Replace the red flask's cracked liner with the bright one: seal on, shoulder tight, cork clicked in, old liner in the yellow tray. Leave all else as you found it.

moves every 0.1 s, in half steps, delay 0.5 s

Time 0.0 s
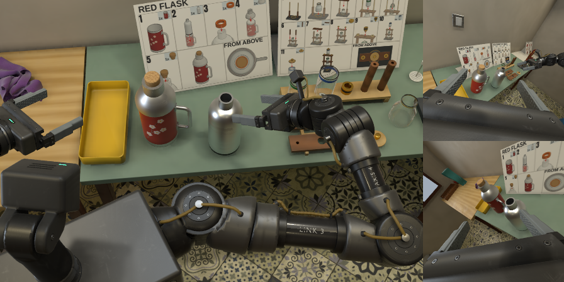C559 R523751427426550545564531570110e587729333 L422714402565530570575493434110e319713357

hold
B500500497
B502500490
B503500480
B505500469
R502500499 L503500501 B506500460
R504500499 B507500451
B509500443
L502500499 B510499436
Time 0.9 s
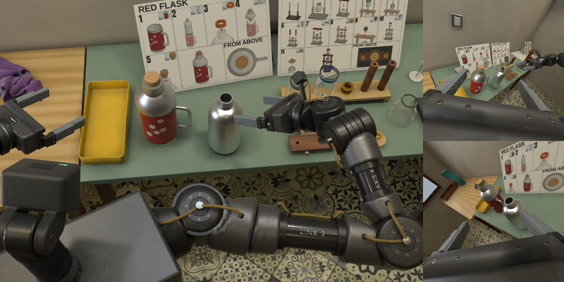C559 R526751425427550547566531569110e588729329 L425713403567529568573493432110e321713361

R500500500 B511499431
B511499427
B512499423
R501500497 B512499422
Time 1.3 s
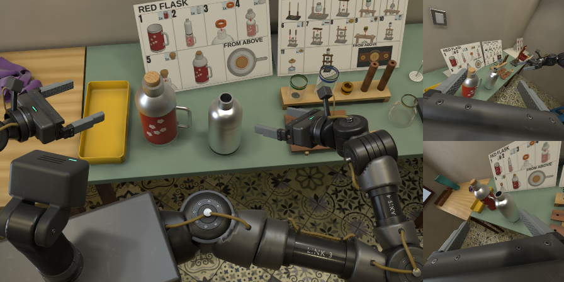C559 R540751417434550556574531560110e589729317 L436714407575529560564493424110e327713375

B512499420
B512499419
B512499423
B512499425
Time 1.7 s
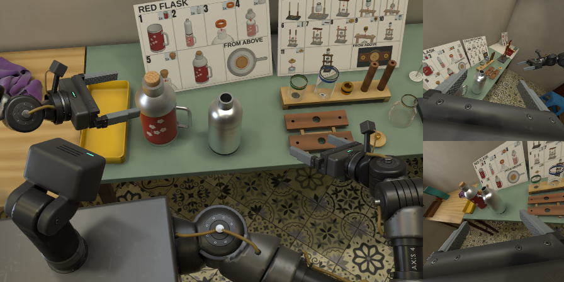C559 R561751398447550569585531543110e588729291 L458714411586530542546493412110e344713402

B511499430
B510499435
B509499441
R498500501 B508499450
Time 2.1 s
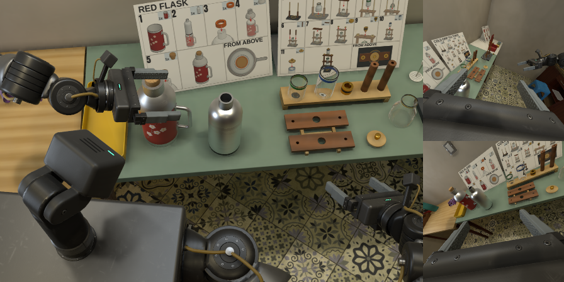C559 R579751372465550579593531522110e580729261 L483714409593530521524493403110e369713428

B507500458
R499498503 B505500466
R499498503 B503500476
B502500486
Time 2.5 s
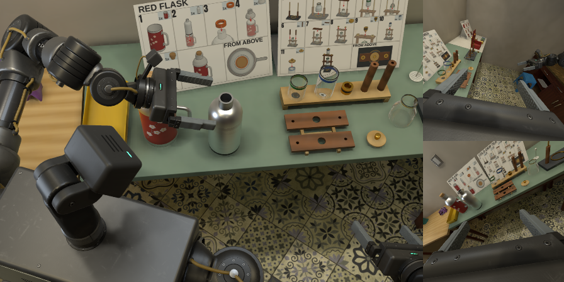C559 R590751346482550585595531502110e567729237 L503714403596530501503493400110e397713445

R499500503 L496498501
hold
hold
hold
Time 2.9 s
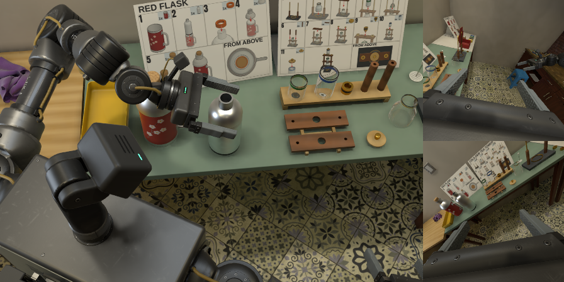C559 R594751330493550586595531490110e556729223 L515714397595530489491493401110e418713454

L499500498
hold
hold
hold
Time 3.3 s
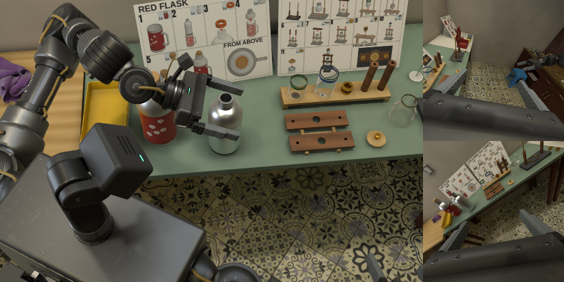C559 R594751329494550586594531489110e555729222 L515713397595530488490493401110e419713454

R491506522501496496460 L485510520501494504460
R480516547499492492460 L469520540501488510460
R468526576499488485460 L448532564503482516460
R463530590499488484460 L436540580503478520460e420460508
R458532601500486481460 L431542591504474524500e409448505
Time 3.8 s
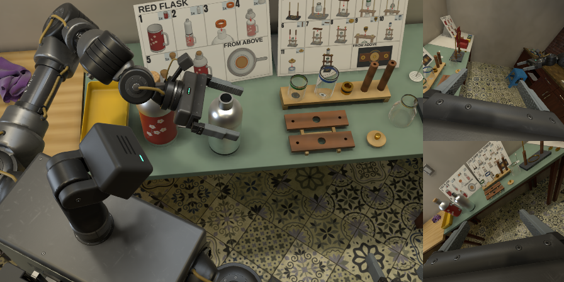C559 R594751329494550586594531489110e555729222 L515713397595530488490493401110e419713454

R456534603500484481469 L430540593503474527500e406442498
R458534601502484480500 L432536594501472527500e413446493
R458536601502484480500 L433536596499472528500e420450487
R456534601501484478500 L431536595496472527500e425460485
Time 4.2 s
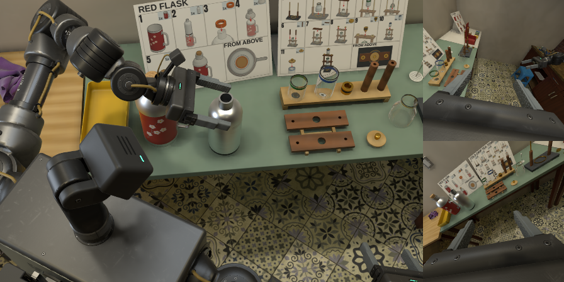C559 R590755340492550586597524495079e560730225 L508718405593537497499494400086e412710455

R452532603501482478500 L427540590496474525500e430476487
R448530602501480477500 L420546582497476522500e430484486
R445528601500478475500 L417552572496480520500e429498488
R439524596501478472500 L416552564496482518500
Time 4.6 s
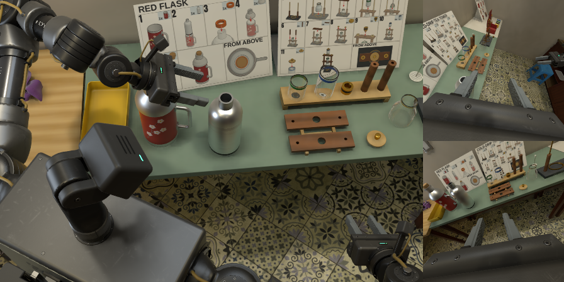C559 R581762360489551585599512505041e576729237 L494726424584552514518496402067e394700456

R434520594503476472500 L414556558495484516500
R429518589504472469500 L413558556496484514500
R424514587503468465500 L417556553496486512500
R417508580504466463500e517484646 L436544541497488509500
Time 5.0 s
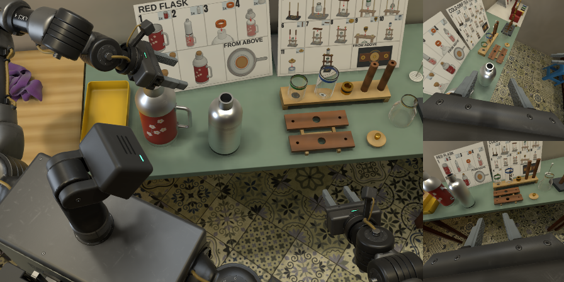C559 R572768380486553584598496518041e592726258 L479734441571565526535498407067e379695453

R411502574506464462500 L454530528496492508500
R407504569507466464500 L477514514
R406508567506468466500 L491504505
R404514566504470469500e471486647
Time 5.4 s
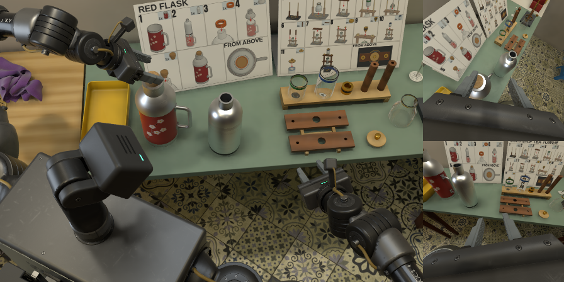C559 R558773399482555582591476535041e602723285 L462746453561573531546499411067e365700451

R405516563505472471500
R404518560506474473500
R401518558506476475500
R403522556506478479500e438500622
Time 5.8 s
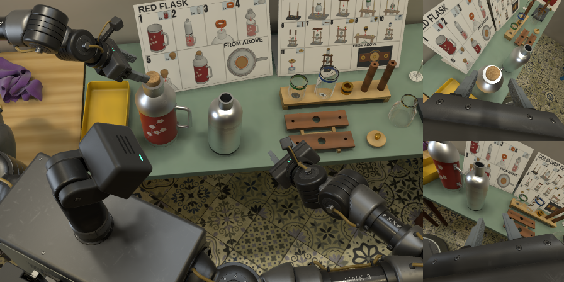C559 R541774414477557579571454553041e604720314 L454751458557576532550499413067e357705449

R403524556506478479500
R403524556506478479500
R403526556506480479500
R403526556504480482500
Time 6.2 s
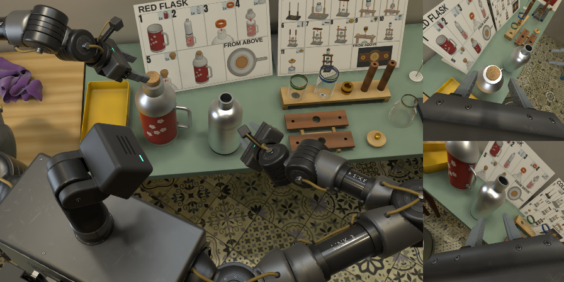C559 R521777427474559577549440563041e597719342 L454751458556576532550499413067e357705449

R408524552504480482500
R427518541504484486500e433504558
R450512527503490491500
R475506513503494495500
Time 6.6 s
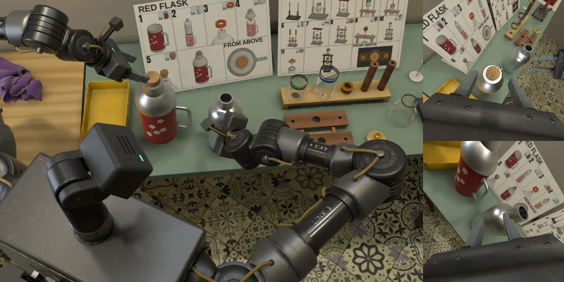C559 R502782438471560575529431567041e583720365 L454751458556576532550500413067e357705449

R491502503
R500500500
hold
hold
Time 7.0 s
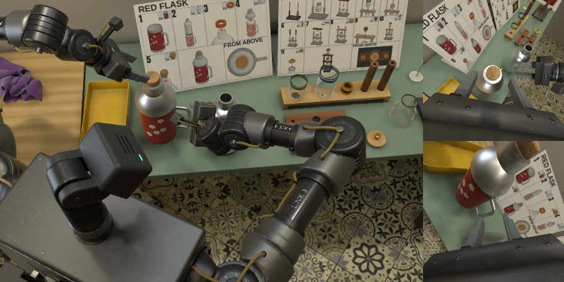C559 R485787448469562573513427567041e567722381 L454751458556576532550499413067e357705449

hold
hold
hold
R494512515 L512518504
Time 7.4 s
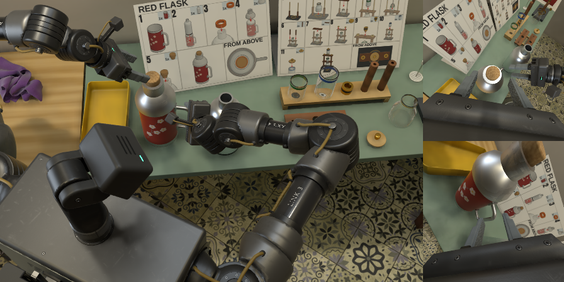C559 R483787449469561573510426567041e564722383 L454751458556576532550499413067e357705449

R489526531 L522534509
R483536544500498500500 L528548516e528522514
R484536547 L530550520
R484534541500496500500 L528548516
R488528534 L525538511
R492516520 L515522506502500499500
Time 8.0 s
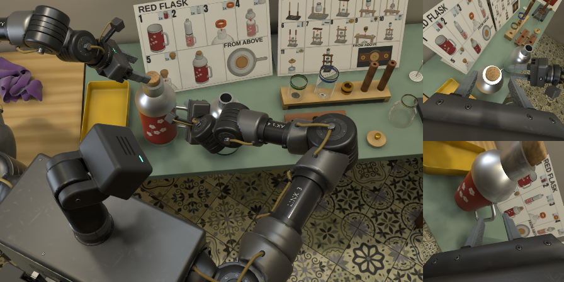C559 R482789450469561573510426567041e563723384 L456753458556576532550500413067e358706450

hold
hold
R499500498500500500460 L499498498500500500464
hold
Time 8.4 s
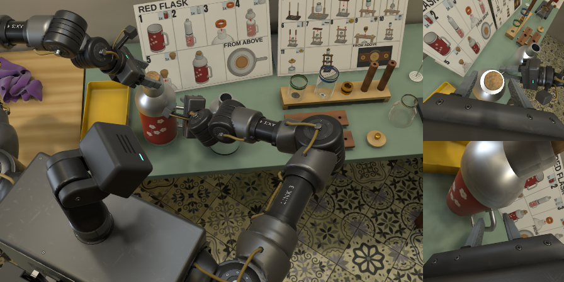C559 R479796459468562572509427567041e558729387 L461763462556576532550499413067e363711453

L500500500
hold
hold
hold
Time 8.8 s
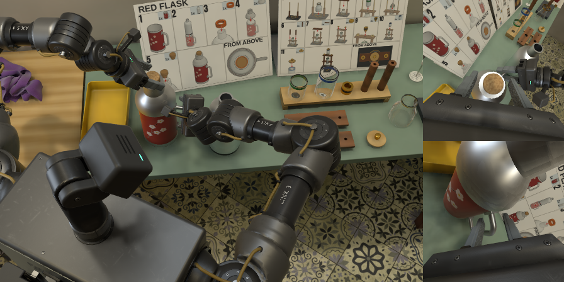C559 R478797461467561572509426567041e557731388 L462764462556576532550500413067e364714453

R501498497
L500494500
L500486500500502500490
L502472499
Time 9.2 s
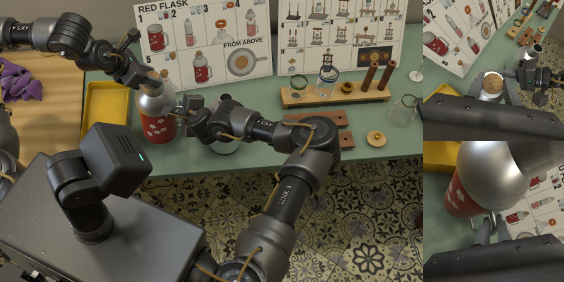C559 R478797461467561572510427567015e557731388 L462764462556576532550500413039e365713453

L501460497
R501498497501498497500 L501456497
L499460498
L500474500
hold
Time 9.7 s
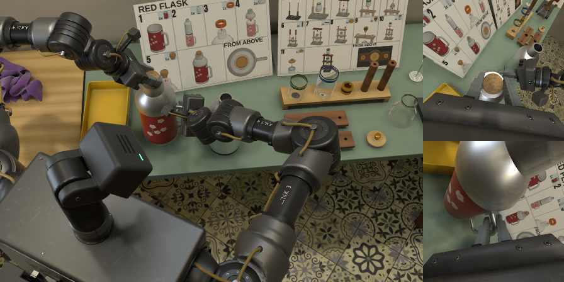C559 R478797461467561572510427567015e557731387 L462764462557576532550500413039e364713453

hold
hold
L475498496501506502500
L449500492501512502500
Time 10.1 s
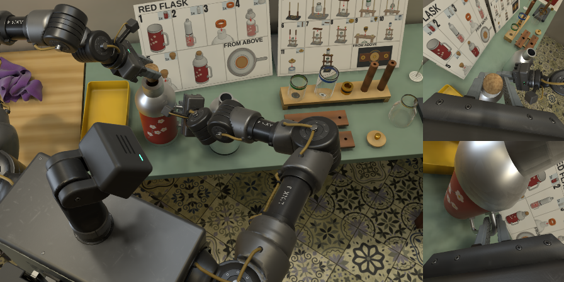C559 R478797461467561572510427567015e557731387 L462756462557576532549500413039e365708453

L425518489500518500500
L417544486499522498500
L421572484499522498500
L434592484500520500500
L453604480498518501500e434550459
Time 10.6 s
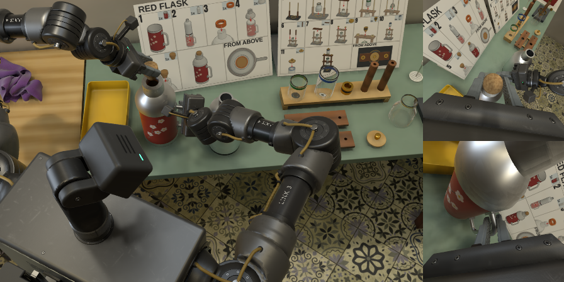C559 R478797461467561572510427567015e557731387 L461755462557576531548500412039e363708452

L468608473498516501500e457548466
L488610464500514500500e477548482
L504610454500512500500
L521604451500512500500
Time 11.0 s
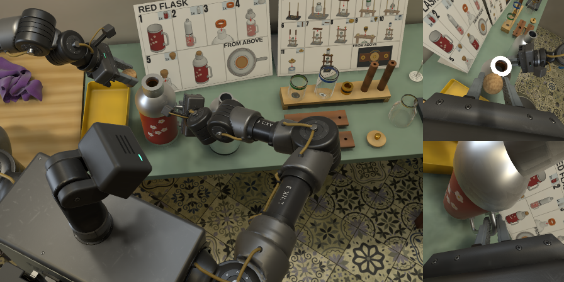C559 R478797461467561572510427567014e557731387 L446762460561576524536500407039e344716444

L533602447500510500500
L539598445500510500500
L537592447500508500500
L528576459502506499500
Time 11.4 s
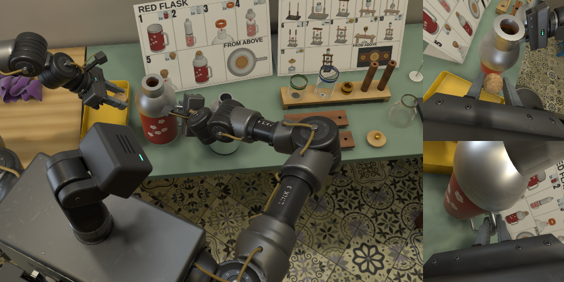C559 R478797461467561572510427567014e557731387 L439784455563576516525500403039e334727438

L518560473501504497500
L508546487
R499500498 L504540492500502500500
L501536497
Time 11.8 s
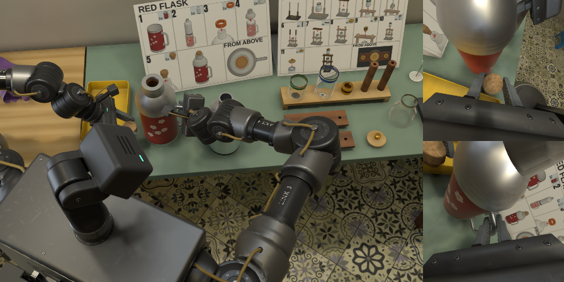C559 R478797461467561572510427567014e557731387 L445805444563577511518500402039e339739440

L501532497
L500520500
hold
hold
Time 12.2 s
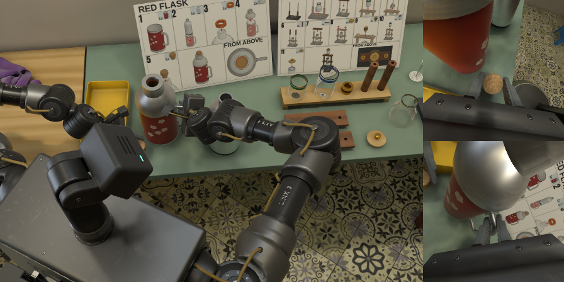C559 R478797461467561572510427567014e557731387 L449819438564576509514500401039e344750440

hold
L500500500500500500529
hold
hold
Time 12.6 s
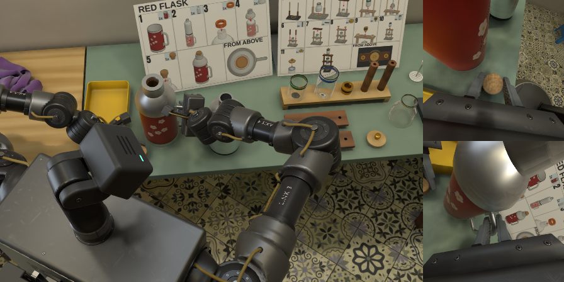C559 R478797461467561572510427567014e557731387 L449824438564576509514500401039e344753439

hold
hold
hold
L495488497
L484468497
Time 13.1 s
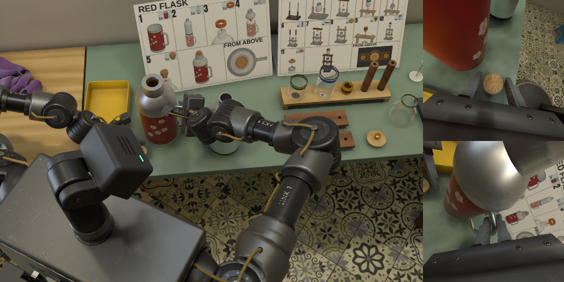C559 R478797461467561572510427567014e557731387 L449824438564576509514500401057e344753439

L474446498500500500514
L469434502503502501500e471446495
L468426517509506508500
L474422542518514515500
L479418564526520521500
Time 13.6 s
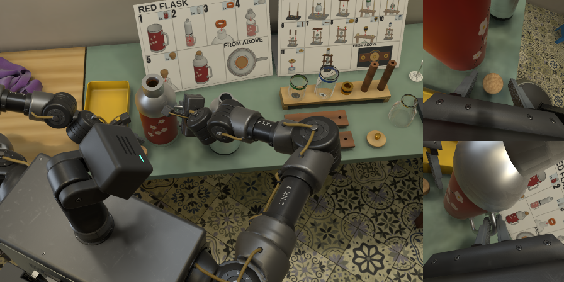C559 R478797461467561572510427567014e557731387 L449824438564576509514500401068e344752439

L483416575528524527500
L487416576529530530500
L496414575529534535500
L511414570528540539500e585418547
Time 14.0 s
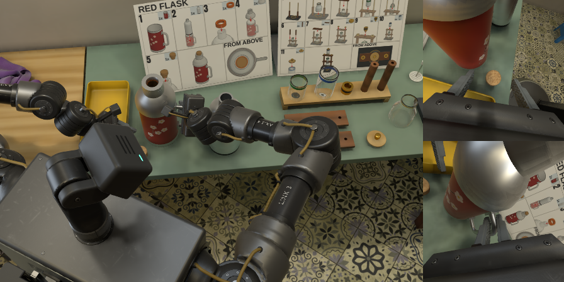C559 R478797461467561572510426567014e557731387 L443811439563577510512503401082e338742439

L527414561525546544500e611398549
L545416546520554548500e634372542
L559418533515562550500e653348523
L568422513506572551500e668336499
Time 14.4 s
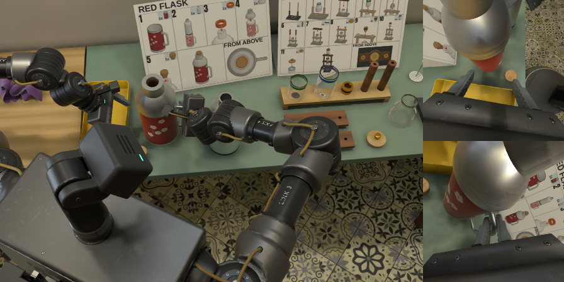C559 R478797461467561572510426567014e557731387 L439795452552584515494521403082e342730443

L570430489496578550500e673346474
L561442473489574542500e654378461
L544458468486560528500e614422462
L525476475488538515500e567458473
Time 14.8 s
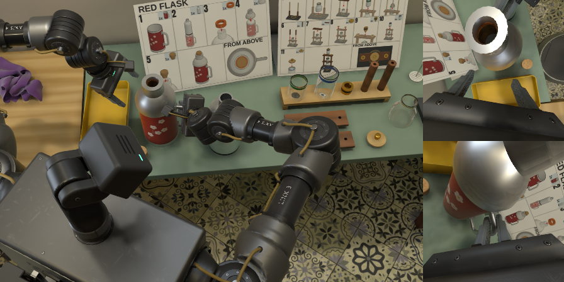C559 R478797461467561572510427567014e557731387 L443779464533593517458530415082e361711452

L509490489494518506500
hold
hold
hold
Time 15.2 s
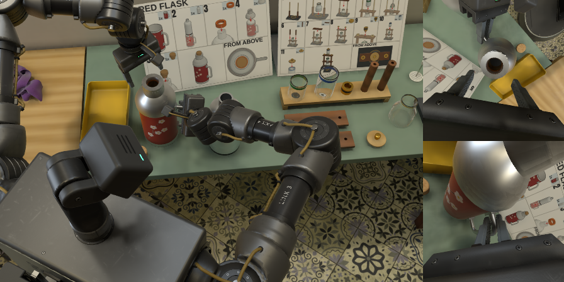C559 R478797461467561572510426567014e557731387 L457765464506600506415509449082e393682449

hold
hold
hold
L501514497
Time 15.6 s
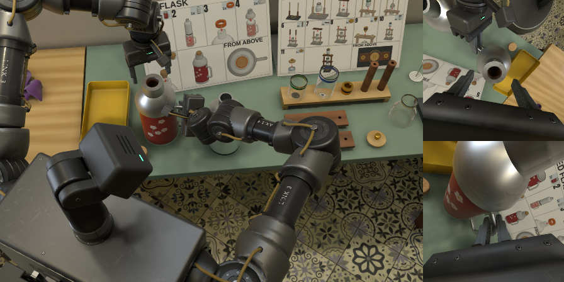C559 R478797461467561572510427567014e557731387 L460762461500600500407500464082e402676445

L501528496
L500540494
L498542494
L499540496500502500500
L501530496
L501518497
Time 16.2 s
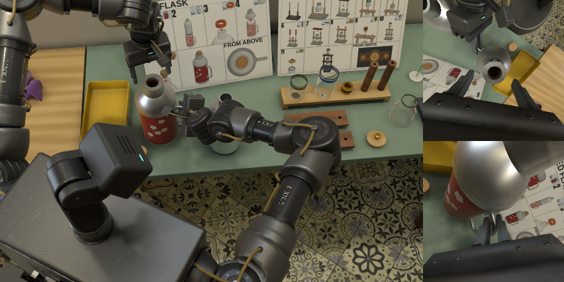C559 R478797461467561572510427567014e557731387 L460763461500600500407500464082e402677445

hold
hold
L499498498500500500466
hold
